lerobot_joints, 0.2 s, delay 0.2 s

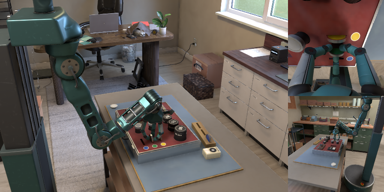R joints -15 9 116 33 -101 138, 402 147 84, -6 -1 -100, -32 -95 3, 23, tips 0 -20 153, 16 10 152, -17 10 152. Torso joints 693. Base. Camera 220 -1000 885, 11 89 -45, 99 -13 -1
{"j1.pos": -14.9, "j2.pos": 9.2, "j3.pos": 115.6, "j4.pos": 33.3, "j5.pos": -101.3, "j6.pos": 138.0, "grip.pos": 15, "thumb_x.pos": 0.0, "thumb_y.pos": -20.4, "thumb_z.pos": 152.6, "index_x.pos": 16.5, "index_y.pos": 9.5, "index_z.pos": 152.2, "middle_x.pos": -16.9, "middle_y.pos": 9.7, "middle_z.pos": 152.3, "t1.pos": 693.0, "forward.pos": 0.0, "left.pos": 0.0, "turn_left.pos": 0.0}

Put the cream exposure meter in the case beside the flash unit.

{"j1.pos": -14.8, "j2.pos": 9.5, "j3.pos": 115.9, "j4.pos": 33.4, "j5.pos": -101.9, "j6.pos": 138.4, "grip.pos": 17, "thumb_x.pos": 0.0, "thumb_y.pos": -21.6, "thumb_z.pos": 153.0, "index_x.pos": 18.0, "index_y.pos": 10.7, "index_z.pos": 152.8, "middle_x.pos": -18.0, "middle_y.pos": 10.5, "middle_z.pos": 152.7, "t1.pos": 693.1, "forward.pos": -0.1, "left.pos": 0.0, "turn_left.pos": 0.0}
